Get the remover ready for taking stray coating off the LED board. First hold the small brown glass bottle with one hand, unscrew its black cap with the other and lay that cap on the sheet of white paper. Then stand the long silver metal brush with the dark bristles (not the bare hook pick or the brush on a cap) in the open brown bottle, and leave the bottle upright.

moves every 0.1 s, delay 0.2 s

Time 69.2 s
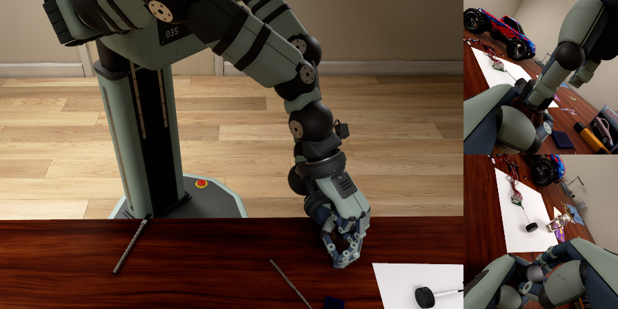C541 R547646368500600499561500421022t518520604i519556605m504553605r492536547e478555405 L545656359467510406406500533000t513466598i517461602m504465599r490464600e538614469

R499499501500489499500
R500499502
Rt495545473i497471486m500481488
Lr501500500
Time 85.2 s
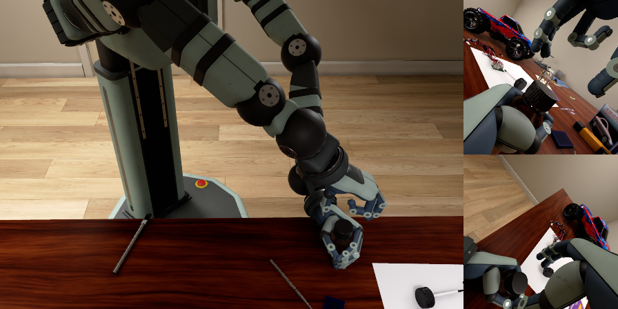C541 R547636368500600500600500499059t512502605i519578606m505568603r492534555e466553395 L545656359467510406406500534000t513465598i517461602m504465599r490462600e538614469

Rm501489477
hold
Rm500499495 Lt505475485i498520487
Rt500499500m500500496 Lt504476485i499521486
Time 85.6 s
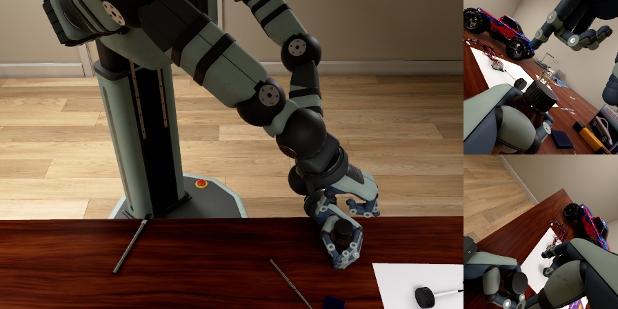C541 R547636368500600500600500499059t512491603i513588604m505537567r492534555e466553395 L545656359467510406406500534000t513465598i517461602m504465599r491462600e538614469

R499499501503503498500t500507501i500497501
R497499500507507494500t500511501i500493501 Lt504476486
R496500498511511492500t501512501i500490501
R496501498512512491500t500508500i499490500 Lt504475486i498522485
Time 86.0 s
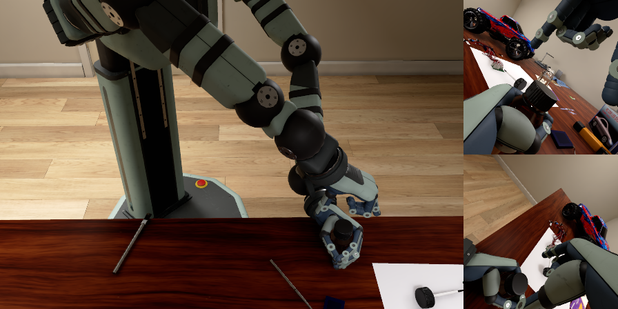C541 R547636369502600503600498496057t512492604i513587605m505536563r492534555e466553394 L544656359466510406406500534000t513465597i517461602m504465599r491462600e538614468

R496500499512512491500i500495500e481512484
R496500499512512491500t500502499i500495500
R496500499512512491500t500503498i500496500
R496500499512512491500t500502500i500492500m500500499
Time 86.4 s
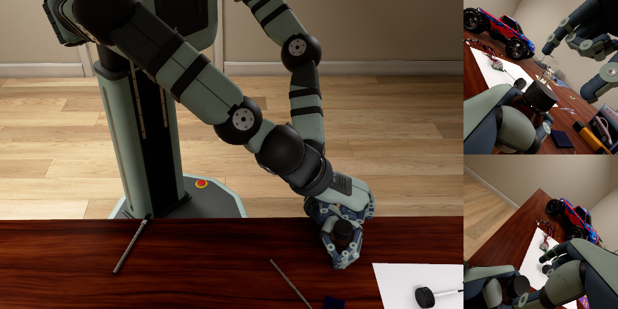C541 R546636368517597518597487477040t513504605i513576605m505536563r492534555e458556388 L544656359466510406406500534000t513465598i517461602m504465599r491462600e538614469

R496500499512512491500t501521499i502475497m500500498r500500498
R496502499512512491500t500501500i500501500m501500500r500499500 L500499502
R497501500512512491500i500508500m500500501
R497502500512512491500r500500501
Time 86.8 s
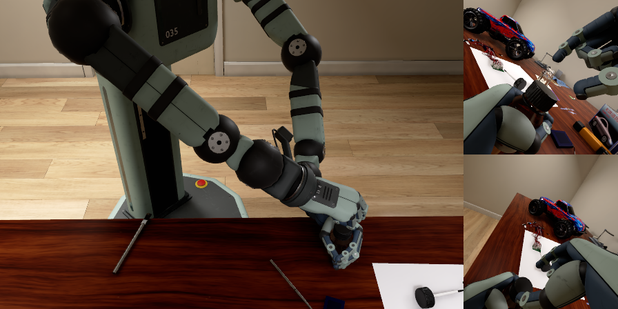C541 R545636367534589530588481457021t513514605i514559605m505536561r492534555e451560383 L544656359466510406406500534000t513465598i517461602m504465599r491462600e538614469

R497502500512512491500
R496503500512512491500
R497502500512512491500
R497502500512511491500
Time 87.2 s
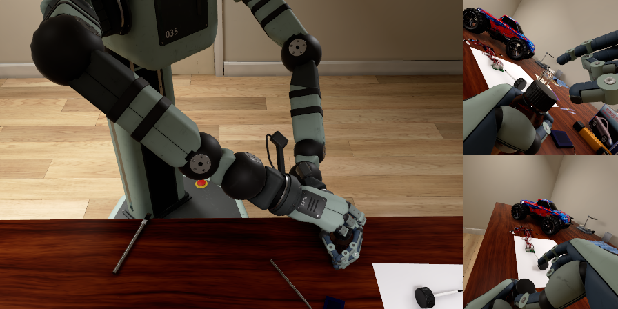C541 R545637367552577538576479439034t513507605i513571605m505536563r492534555e445566379 L544656359466510406406500534000t513465598i517461602m504465599r491462600e538614469

R497504501512512491500
R497504501511512491500
R498504501511512491500
R498505501512512491500
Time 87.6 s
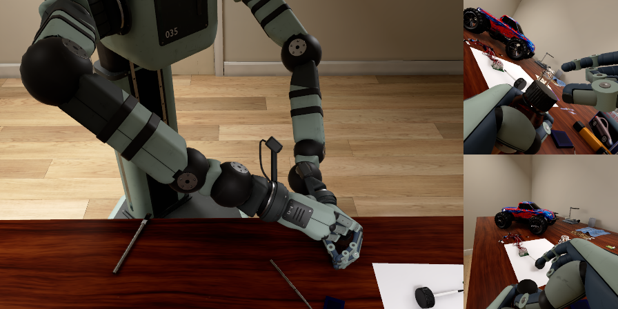C541 R544638367568562539561482423035t513507605i513572605m505536563r492534556e440572377 L544656359466510406406500534000t513465598i517461602m504465599r491462600e538614469

R498505502512512491500
R498505501512512491500
R498506501512512491500
R498506502512512491500
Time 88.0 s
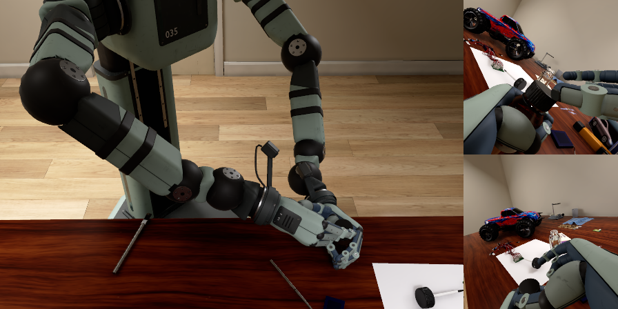C541 R544640367582545535544490411035t513507605i513572605m505536563r492534556e438580376 L544656359466510406406500534000t513465598i517461602m504465599r491462600e538614469

R499504502509509493500
hold
R500500501501501499500
hold
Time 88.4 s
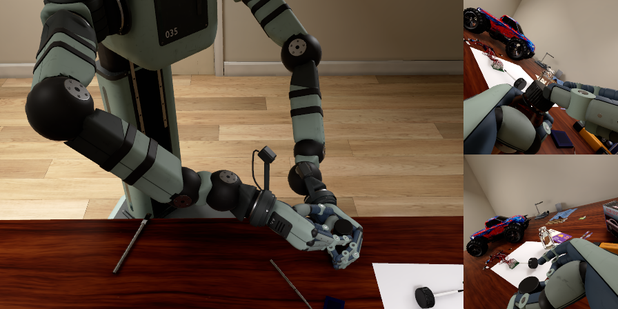C541 R543642367591531528530500405035t513507605i513572605m505536563r492534556e438587376 L544656359466510406406500534000t513465598i517461602m504465599r491462600e538614469

hold
hold
hold
R501499502
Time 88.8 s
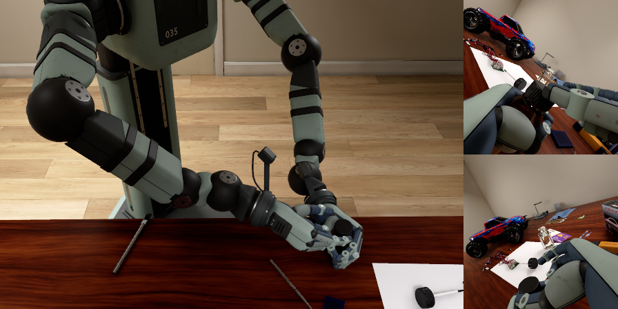C541 R543642367591530528529500404035t513507605i513572605m505536563r492534556e438587376 L544656359466510406406500534000t513465598i517461602m504465599r491462600e538614469

hold
hold
hold
R503504504t500504500i500496500
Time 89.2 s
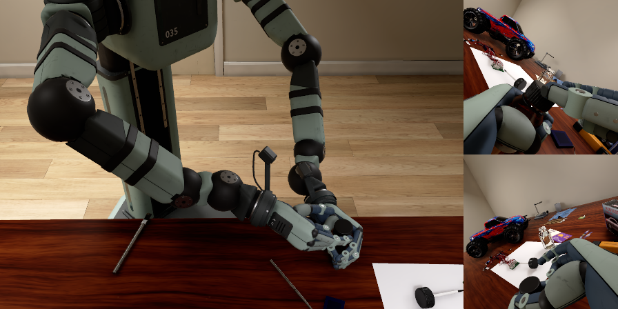C541 R544642367591531528529500404035t513507605i513572605m505536563r492534556e438587376 L544656359466510406406500534000t513465598i517461602m504465599r491462600e538614469

R506510506t500511499i500489499m500500499r500500499 Lt504475487i498522486
R506512506t500501500i500499500m500500499r499500500
R504510504t500504500i500496500r499500500
R502505503t500498500i500503500m500500501r500500501
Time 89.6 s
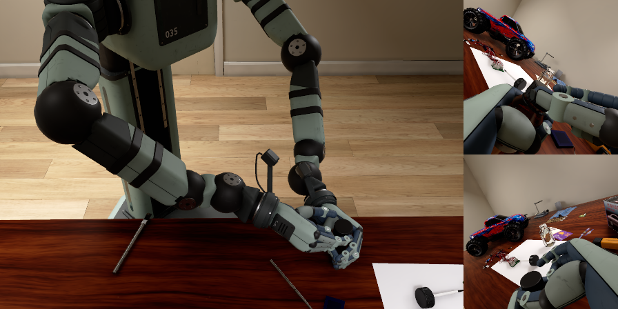C541 R545645368591531528530500404025t513513604i513565605m505536562r492534555e440589376 L544656359466510406406500534000t513465598i517461602m504465599r491462600e538614469

Rt500499500i500501500m500500501
R500499501
hold
hold
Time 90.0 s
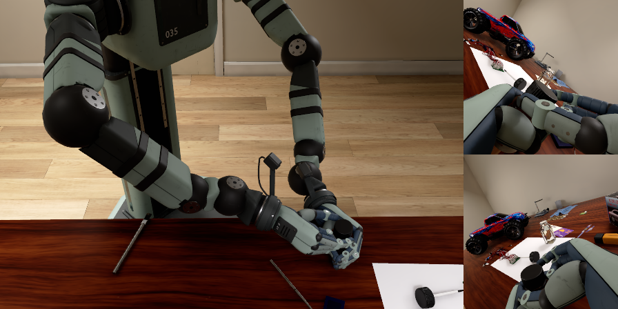C541 R546647369591530528529500404027t513512604i513567605m505536563r491534556e442591377 L544656359466510406406500534000t513465598i517461602m504465599r491462600e538614469

hold
Rt500504500i500497500
R501499501t500505500i500495500
Rt500505500
Rt500504500i500496500
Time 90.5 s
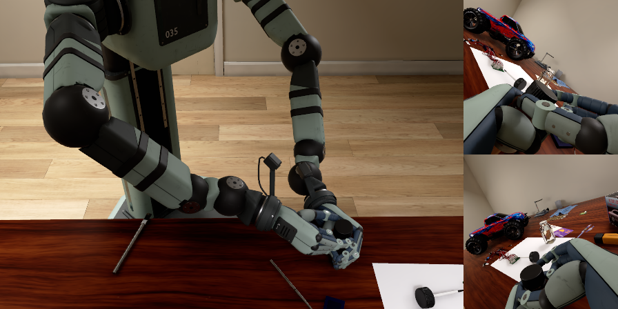C541 R546647369591531528529500404026t513513605i513566605m505536563r492534556e442591377 L544656359466510406406500534000t513465598i517461602m504465599r491462600e538614469

Rt500504500i500496500
Rt500504500i500496500
Rt500504500i500496500
Rt500501500i499500500 Lt503475486i498523484
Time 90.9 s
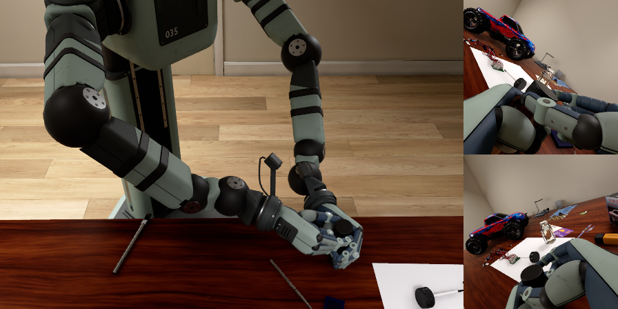C541 R546647368591531528529500404018t513518605i513561605m505536563r492534556e442591377 L544656359466510406406500534000t513465598i517461602m504465599r491462600e538614469

Rt501520494i502481494m500500498r500500498
Rt504538482i506464482m500500497
R500500501500499500500t507547470i509456470r500500497
R500499500499493500500m500500497
R500499499499488500500t507546471i510455469r500500498
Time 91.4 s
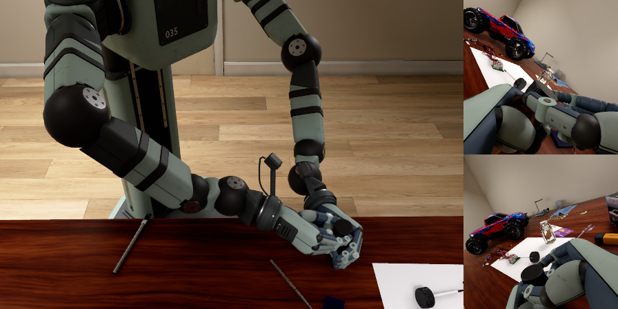C541 R546647369591531528530500404014t513521604i513558605m505536561r492534554e442591377 L544656359466510406406500534000t512465598i517461602m504465599r491462600e538614469

R500499498500491500500t506544472m500500497r500500498
R500499499500497500500r500500498
hold
Rt505544471m500500497r500500498
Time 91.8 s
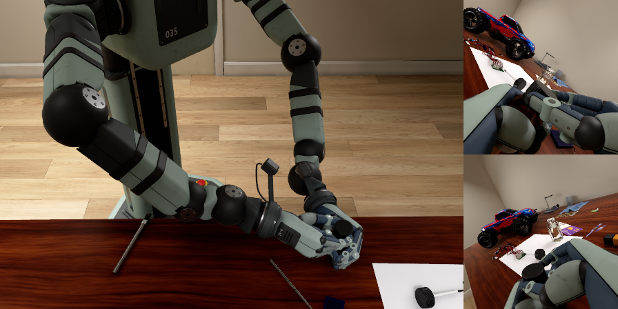C541 R546647369587531538540500409012t515523604i512560604m505537558r492534552e442591377 L544656359467510406406500534000t512465598i517461602m504465599r491462600e538614468

R500499500500499500500
R501499499500493500500
R501499498500488500500i510454470m500501498r500501498
R500498499499490500500
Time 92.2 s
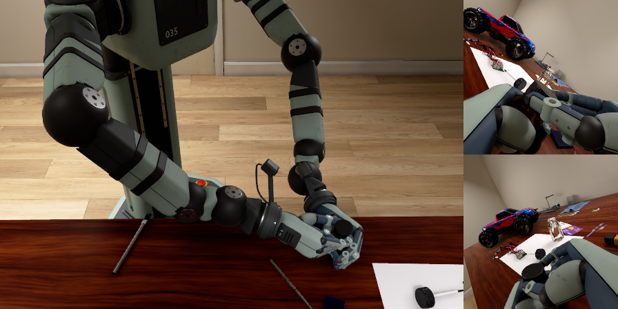C541 R546647369587531539541500409012t514523604i512560604m505537554r492534550e442591377 L544656359467510406406500533000t512465598i517461602m504465599r491462600e538614468

hold
hold
R500498500500496500500t504545471i510454472r500501499
R500498500500493500500
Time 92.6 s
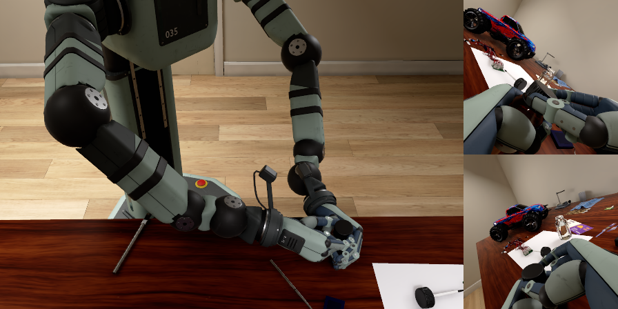C541 R546647368582531548551499414013t515523604i512559603m505538553r492535548e442591377 L544656359467511406406500533000t512465598i517461602m504465599r491462600e538613468

R500498500500494500500
hold
hold
R501498500500495500500
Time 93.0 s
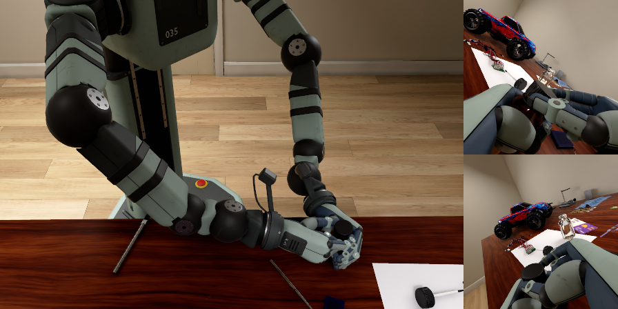C541 R546647368579531553556500417013t515523604i512559603m505538553r492536547e443591377 L545656359468511406405500533000t512465598i517461602m504465599r491462600e538614468

R501498500500491500500t502545470i509454471
Lt503476487i498522486r500502499
R500498501500496500500
R499499499
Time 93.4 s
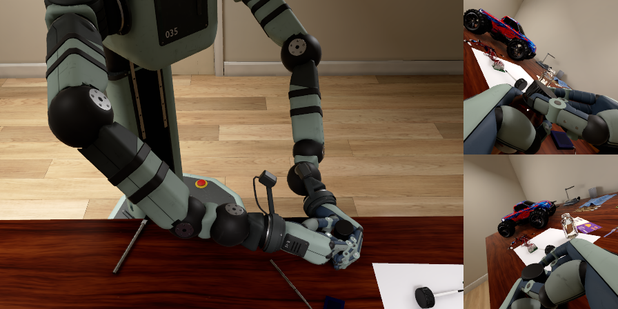C541 R547647368576531557560500420013t515523604i512559603m505538553r492536547e444592377 L545656359468511406405500532000t512465598i517461602m504465599r491462600e538614468

Li498523484
Rt502536481i507462482
Rt500513496i502486497
Rt500499500i500501500
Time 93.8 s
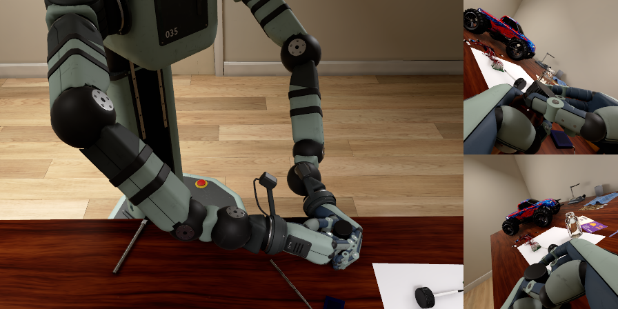C541 R547647369575531559562500422012t514524604i513559603m505538553r492536547e444592378 L544656359467511406406500533000t512465598i517461602m504465599r490462600e538614468

hold
Ri500502500
Rt499501499i500501500
Rt499500499i500503500
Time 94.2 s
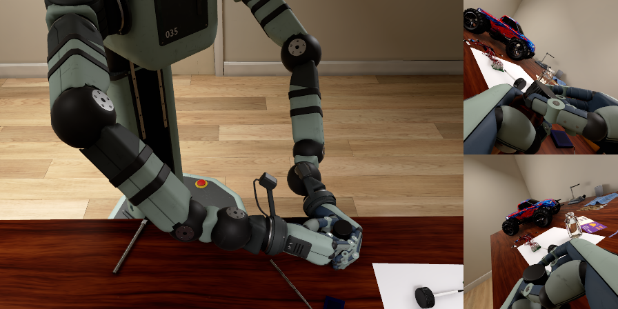C541 R547647368574531559562500422016t514520604i512560603m505538553r492536547e444592378 L544656359467511406406500533000t512465598i517461602m504465599r490462600e538614468

Rt499495499i500507501m500499503r500499502
R499499501t499490500i500509502m500500505r500498505
Rt498490500i500506501m500500506r500498506 L500499502
R500499502500501500500t499496501m500500505r500499505
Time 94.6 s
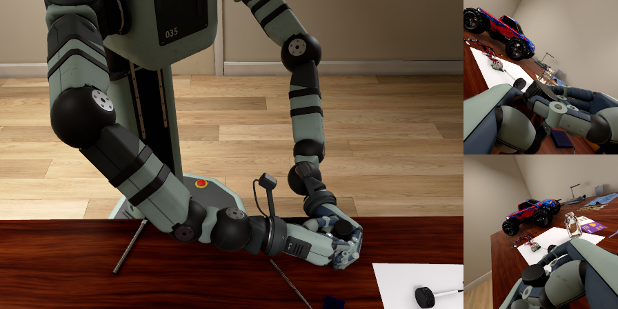C541 R547647368574531559562500422020t514518604i512564604m505537553r492536547e444592378 L544656359467510406406500534000t512465598i517461602m504465599r490462600e538614468

R501499502500506500500i500499500m500500504r500500504
R501499503500512500500t500502500m500500503
R501499504500515500500t500502500i500498500
R501500504500515500500i500498500e498502500
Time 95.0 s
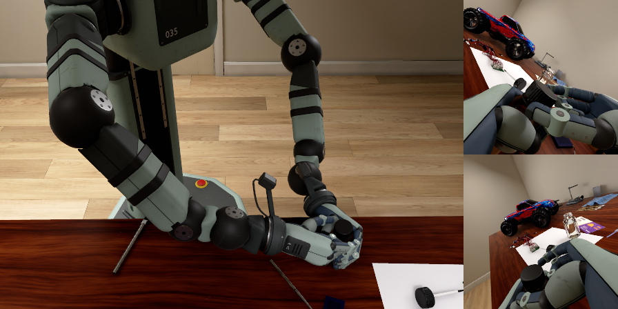C541 R547647368576531557559500420031t512510604i512570605m505537560r492534554e444591377 L544656359467510406406500534000t512465598i517461602m504465599r490462600e538614469

R501500503500515500500e499505500
R501500503500515500500
R501500504500515500500
R501500504500514500500
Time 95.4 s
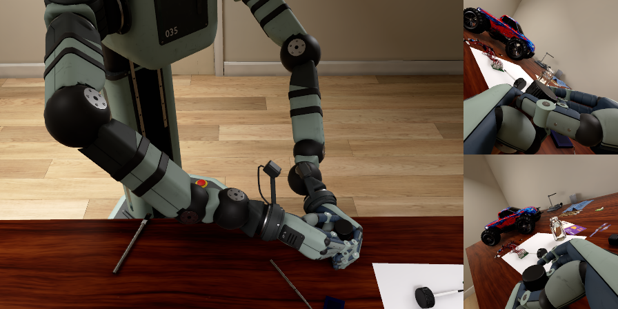C541 R548647368587531538540500409028t513512604i512567605m505537562r492534555e442591377 L544656359466510406406500534000t512465598i517461602m504465599r490462600e538614468

R500500503500509500500
hold
hold
hold
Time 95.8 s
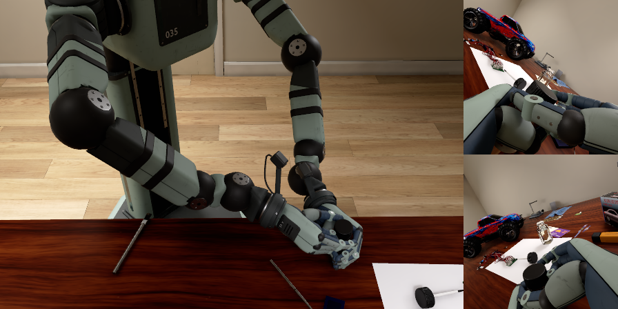C541 R548648369593531522523500403027t513512604i512567605m505537562r492534555e444592377 L544656359467510406406500534000t512465598i517461602m504465599r490462600e538614468

R502499502t500503500i500497500
R503499502t500504500i500495500
Rt500504500i500495500
R501499501t500504500i500495500m500500501
